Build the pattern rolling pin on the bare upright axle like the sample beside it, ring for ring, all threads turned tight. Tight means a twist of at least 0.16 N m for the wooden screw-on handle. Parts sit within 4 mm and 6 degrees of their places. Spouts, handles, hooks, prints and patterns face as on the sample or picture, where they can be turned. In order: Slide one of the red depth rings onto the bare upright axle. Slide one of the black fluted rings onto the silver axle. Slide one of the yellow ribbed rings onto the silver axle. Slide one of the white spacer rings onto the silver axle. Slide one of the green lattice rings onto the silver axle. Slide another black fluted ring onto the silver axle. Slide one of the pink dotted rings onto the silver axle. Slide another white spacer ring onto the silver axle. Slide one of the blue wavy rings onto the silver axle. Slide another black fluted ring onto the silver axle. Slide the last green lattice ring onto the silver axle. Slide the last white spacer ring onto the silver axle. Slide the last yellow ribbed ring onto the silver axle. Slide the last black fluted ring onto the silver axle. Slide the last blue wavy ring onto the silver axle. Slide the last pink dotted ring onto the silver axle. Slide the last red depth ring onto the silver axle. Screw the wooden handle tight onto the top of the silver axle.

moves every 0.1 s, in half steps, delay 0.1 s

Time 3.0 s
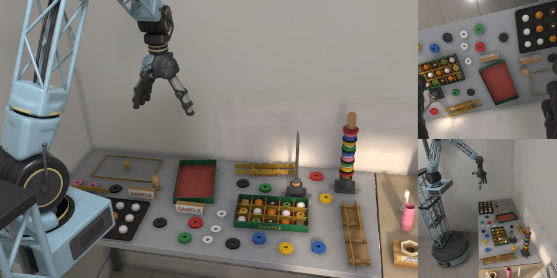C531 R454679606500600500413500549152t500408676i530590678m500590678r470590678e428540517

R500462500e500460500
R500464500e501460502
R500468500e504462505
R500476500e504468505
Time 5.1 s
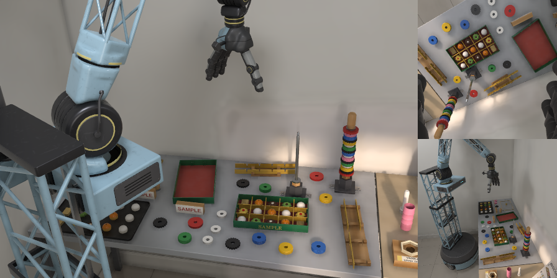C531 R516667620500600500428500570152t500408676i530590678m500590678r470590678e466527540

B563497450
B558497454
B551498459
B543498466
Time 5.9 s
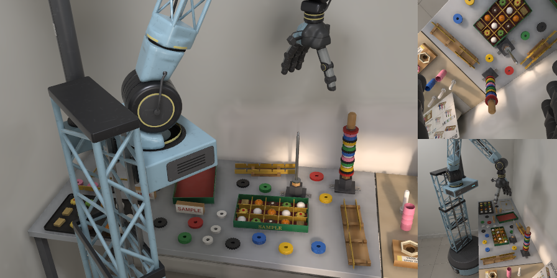C531 R571667620499600500445500584152t500408676i530590678m500590678r470590678e507527553

R496498500
hold
hold
hold
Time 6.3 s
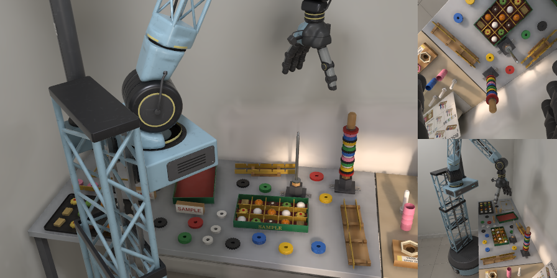C531 R572667620500600500446500584152t500408676i530590678m500590678r470590678e508527554

hold
hold
Ri500502499r500502499 B500500500
Ri500510495r500510495
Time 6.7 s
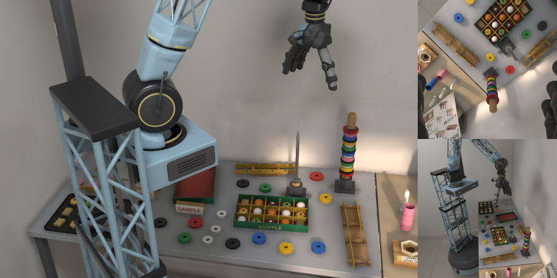C531 R572667619500600500446500584152t500408676i530590678m500590678r470590678e508527554

Ri500520490r500520490
Ri500523487r500523487
Ri500524484r500524484
hold
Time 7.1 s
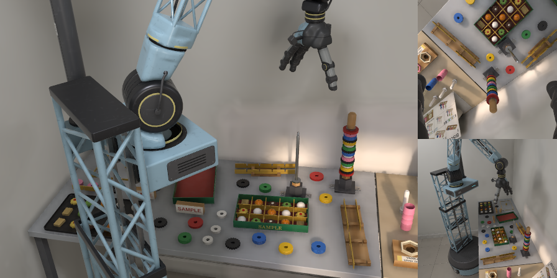C531 R572667619500600500446500584152t500407676i530611668m500590678r470611668e508527554

Ri500510492r500510492
hold
hold
R492510498500502500500t500503500i500501499m500497500r500501499
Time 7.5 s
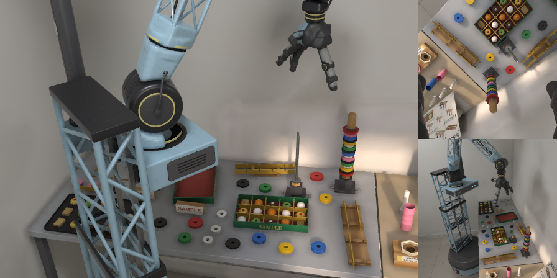C531 R572667619500600500446500584152t500407676i530624658m500590678r470624658e508527554

R481522498500504500500t500507500m500494500
R465540499500508500500t500509500m500491500
R450556499500514500500t500510500m500490500
R437570498500518500500t500510499m500490499
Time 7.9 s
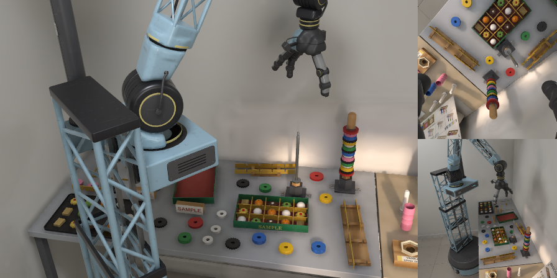C531 R566673619499600500450500587144t500415676i530624657m500582679r470624657e508527555

R431578497500522500500t500509499m500489499
R427582497500526500500t500507500m500489500
R427582495500528500500t500506500m500489500
R427582497500530500500t500506500m500489500
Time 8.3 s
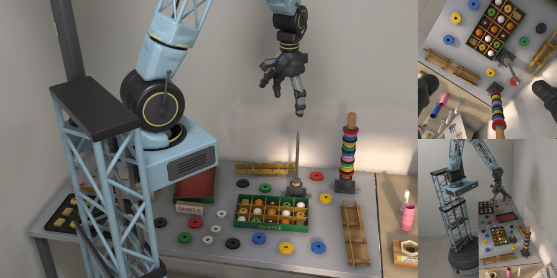C531 R551691619500600500467500594120t500425676i530624657m500569678r470624657e509529562

R427582497502532501500t500507500m500489500
R428580498502532501500t500508500m500489500
R427580497500534500500t500509499m500489500
R427582497500534500500t500509500m500488500
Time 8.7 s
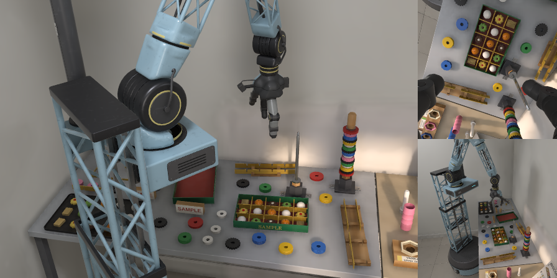C531 R535709618499600500491500600099t500433676i530624657m500555678r470624657e510534574

R427582497501536498500t500509500m500488500
R428582498501536498500t500509500m500488500
R428580498500536500500t500509500m500490500
R427582497500536500500t500509500m500495500
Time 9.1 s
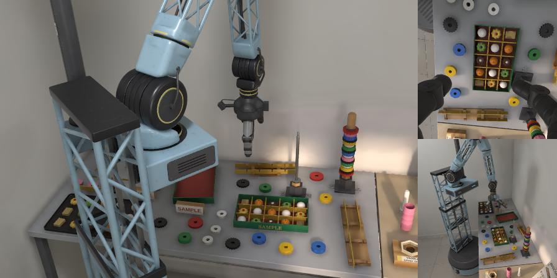C531 R519727617500600500519500598076t500442676i530624657m500541678r470624657e508543595

R429582496500536500500t500509500m500497500
R427582495500534500500t500510500m500498500
R428582498500534500500t500511500
R428584498500534500500t500502499m500495499
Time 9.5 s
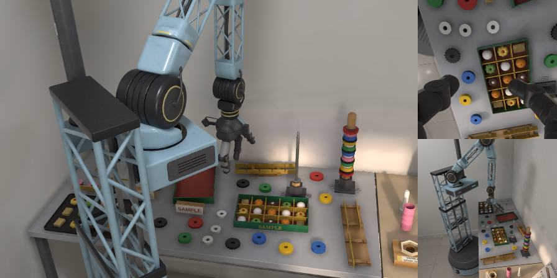C531 R504745616500600500545500589061t500453676i530624657m500537678r470624657e505558616

R428584498502532501500t500510498i500496504m500483496r500496504
R428584498502530501500t500502500i500501500m500501500r500501500
R431584497502528501500t500504500m500505501
R433584498500526500500t500502501
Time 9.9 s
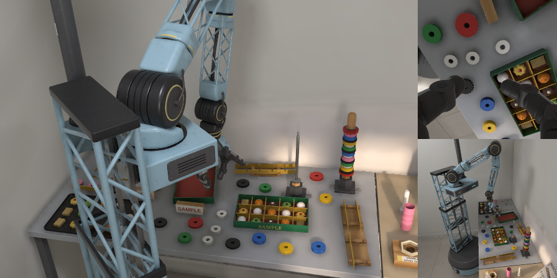C531 R490762616500600500564500577045t500459675i530623658m500527676r470623658e504579633

R435584497500524500500
R442580497502520501500
R453572496502516501500
R468552498502510501500
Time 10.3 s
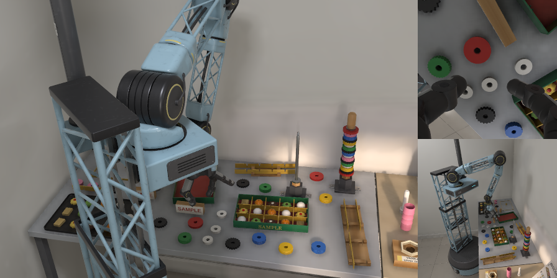C531 R476780616500600499577500564052t500461676i530624658m500536678r470624658e502602644

R481532498502506501500
R492514498
R498504499500500500500
hold
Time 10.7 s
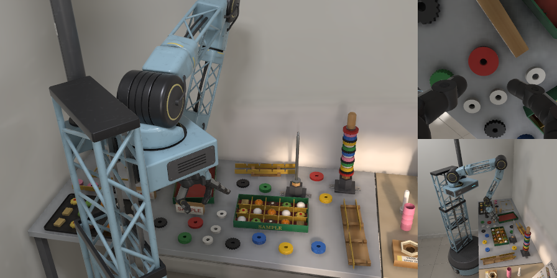C531 R471788615500600500580500560052t500461676i530624658m500536678r470624658e502612647

hold
R500508500t500502500i500501499m500499500r500501499
R498522499t500501500m500500501
R493542501501500498500t500503499i500499500m500495499r500499500
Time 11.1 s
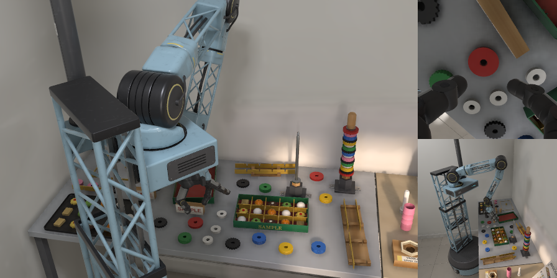C531 R471790615500600500580500560051t500462676i530624658m500536678r470624658e501613648

R490556502t500502500i500501499m500499500r500501499
R491558500503500499500t500501500i500502498r500502498
R498550499t500503500i500503497m500496500r500503497
R501536498t500501500i500504497m500499500r500504497
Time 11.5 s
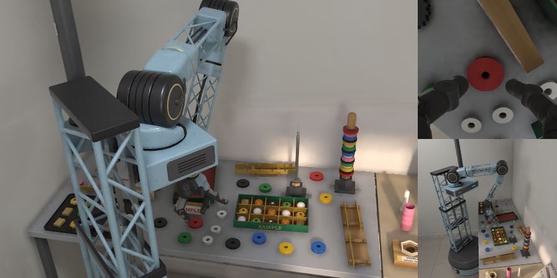C531 R469802616501600501580499560047t500464676i530621660m500534678r470621660e501625650

R500522500t500504500m500496500
R499510502t500505500m500496500
hold
Rt500505500m500501500
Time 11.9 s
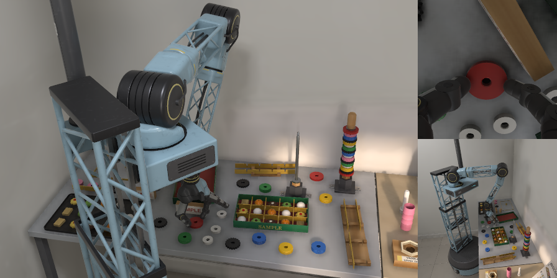C531 R469806616501600501580499560041t500466676i530624657m500531678r470624657e501631650

Rt500505500m500501500
Rt500505500
Rt500505500
Rt500506500
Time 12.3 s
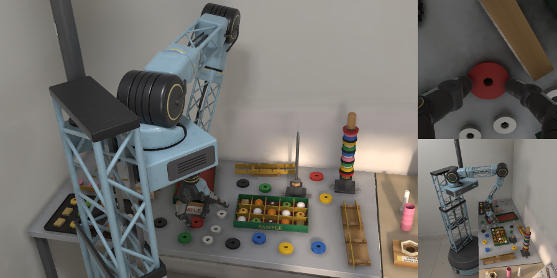C531 R469805616501600501580499560041t500469676i530625657m500533678r470625657e501631650

hold
Rt500506500m500499500
Rt500506499
Rt500507499
Rt500507499m500499500
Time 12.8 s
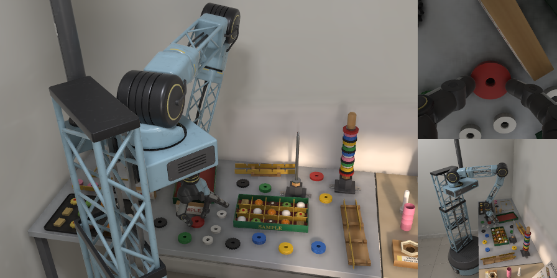C531 R469805616501600501580498560039t500473677i530625657m500534678r470625657e501631650

Rm500499500
Rt500506500
Rm500499500
Rt500505500
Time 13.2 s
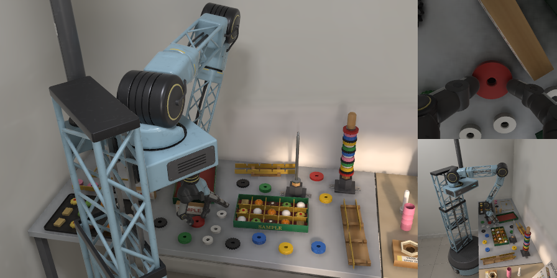C531 R469805616501600501580499560034t500479676i530625657m500536678r470625657e501631650

Rt500505500
Rt500502499i500499501m500495499r500499501
Rt500505498i500495504m500490498r500495504
Rt500507497i500493506m500486497r500493506
R502502501i500492506r500492506
R504494500i500492506r500492506
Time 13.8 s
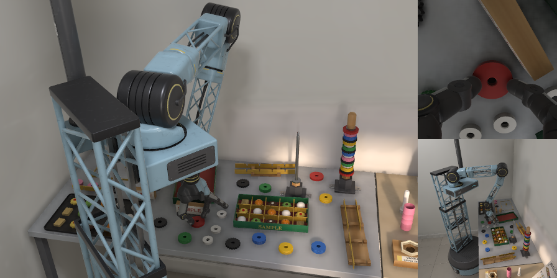C531 R469805616501600501580499560032t500480676i530620661m500536678r470620661e501631650

R506484501i500492506r500492506
R512468503i500492505r500492505
R515456505i500492505r500492505
R516460503500498500500i500492505r500492505
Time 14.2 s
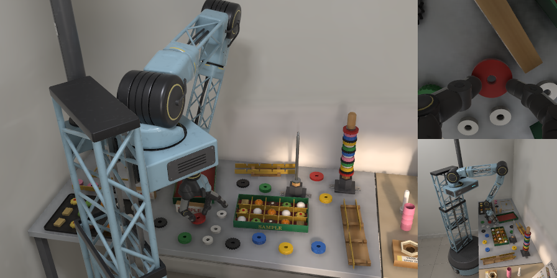C531 R471802616501600501580498560031t500480676i530611667m500535678r470611667e502627650

R514474504i500492505r500492505
R508486502i500492505r500492505
Ri500492504r500492504
R500500500
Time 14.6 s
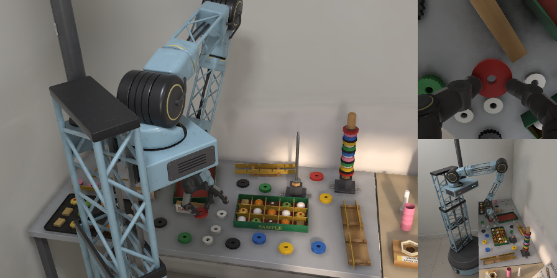C531 R474795617501600501580498561031t500480676i530602673m500535678r470602673e503619648

hold
R502498501i500497501r500497501
R506490501
R516478503500498500500
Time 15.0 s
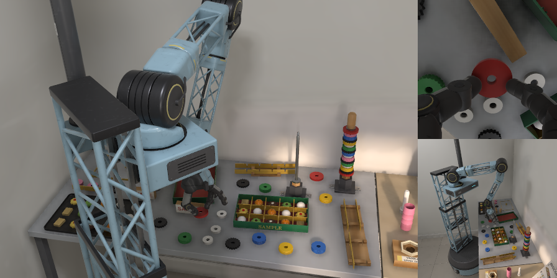C531 R474795617501600501580498561031t500480676i530595676m500535678r470595676e503619648

R531458510
R545440512498496499500
R559428516498494499500
R566422519499494502500
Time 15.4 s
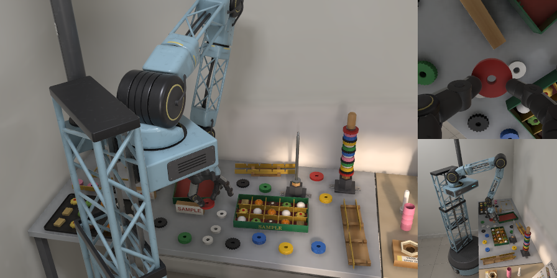C531 R481785619501600501578498563031t500480676i530594676m500535678r470594676e505608645

R574422521499494502500
R577424520500492500500
R577424520498492499500
R576426522497492501500
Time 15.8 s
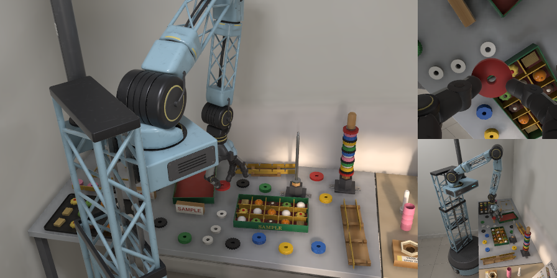C531 R498768624501600501574499567031t500480676i530594676m500535678r470594676e509586634

R578428522499492502500
R580430521500492500500
R582430522498492499500
R581432524498492499500
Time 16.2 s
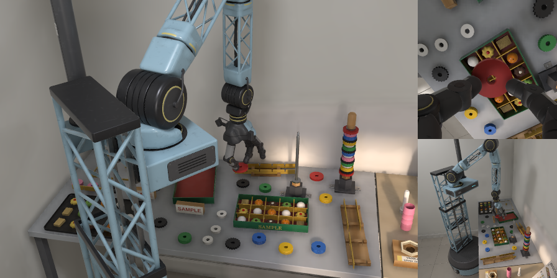C531 R515752628500600501570500571031t500480676i530594676m500535678r470594676e511569622

R583434525500492500500
R585436521500492500500
R586436520500492500500
R586438524500492500500
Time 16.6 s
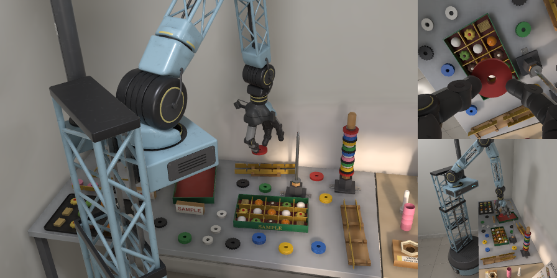C531 R533737634500600500565500576031t500480676i530594676m500535678r470594676e513558610

R588442525500492500500
R590444524500492500500
R593448523501492498500
R593452523501494498500
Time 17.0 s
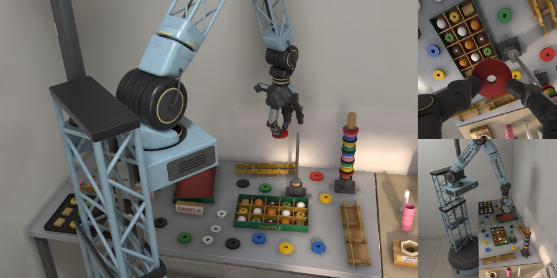C531 R552725639499600500560500580031t500480676i530594676m500535678r470594676e516552601

R587462520500496500500
R579472519
R557484515500498500500
R535492510
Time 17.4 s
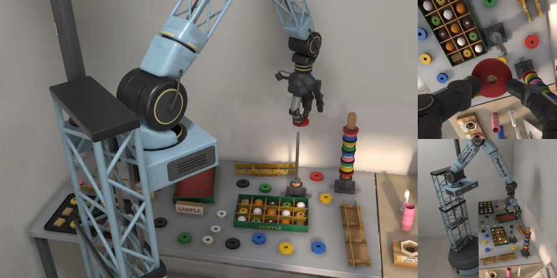C531 R571717643499600500558500581031t500480676i530594676m500535678r470594676e522553597

R515498505
R504500500501500498500
hold
R498500499
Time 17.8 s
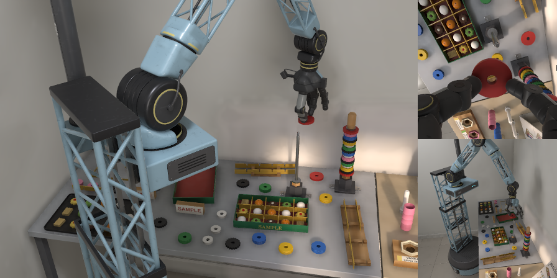C531 R574717644500600500558500582031t500480676i530594676m500535678r470594676e524555596

hold
hold
R499508502
R497518505
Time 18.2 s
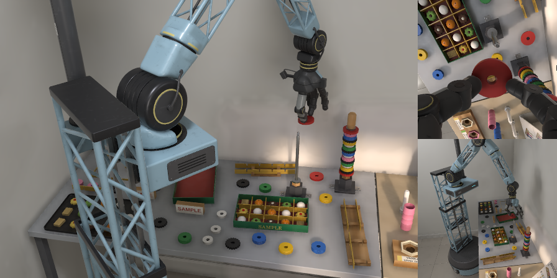C531 R574717644500600500558500582031t500480676i530594676m500535678r470594676e524554596

R497534512
R498544514
R498538510
R498524508
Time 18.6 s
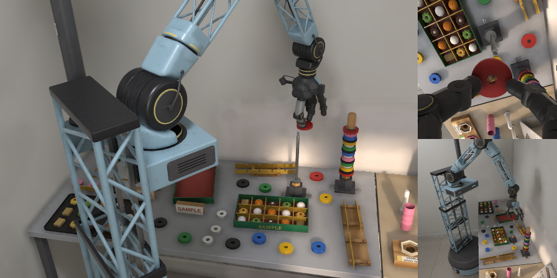C531 R573725647500600500558500582031t500480676i530594676m500535678r470594676e526559600

R497510503
R498502499
hold
hold
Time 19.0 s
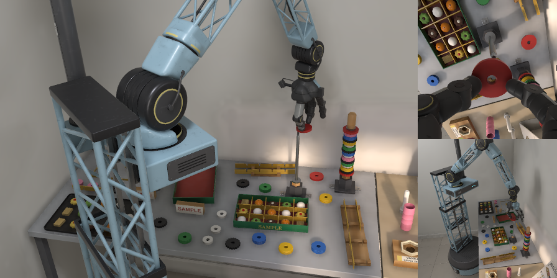C531 R573727647500600500558500582031t500480676i530594676m500535678r470594676e527561602

R492504507
R484512517501500503500
R480518519502500505500
R482522516504500506500
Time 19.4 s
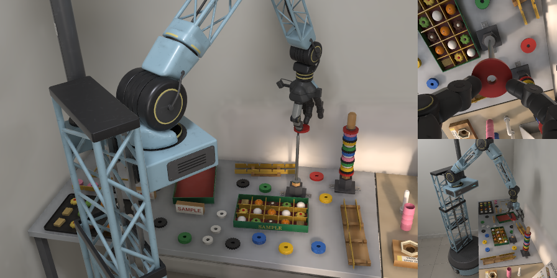C531 R571728650498600501558500582031t500480676i530594676m500535678r470594676e527562603

R490526508
R497528503
R499528502
R500528500
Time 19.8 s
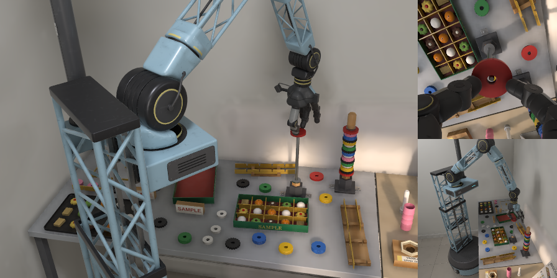C531 R569734651496600502558500582031t500480676i530594676m500535678r470594676e530566604

R500530500497500497500
R497530501493500490500
R492532503488500483500
R490534507484500477500e429526582
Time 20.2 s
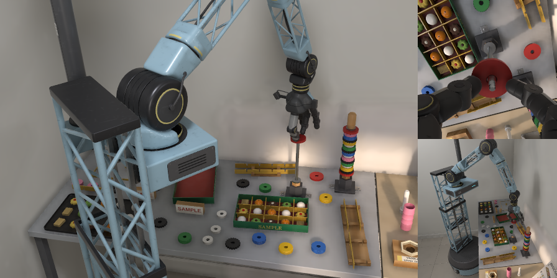C531 R568741651501600499558501582031t500480676i530594676m500535678r470594676e529571609

R492534507481500474500e421534587
R493534506480498471500e411542589
R491534505480498471500e404550590
R489538506480500471500e397560589
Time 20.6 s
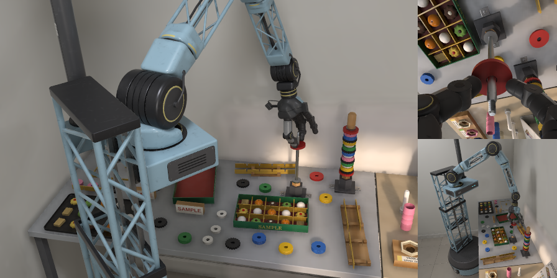C531 R567749652519597485558501582031t500480676i530594676m500535678r470594676e514578626

R492540507480500471500e401568582
R496542505486500478500e422570565
R497548501491500485500e450564547
R500560500e475566535
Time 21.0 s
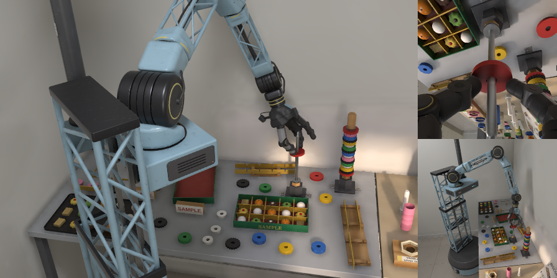C531 R566757653535590474558501581031t500480676i530594676m500535678r470594676e496591642

R500574500499498497500e494572528
R500580500
R498578499
R498572499
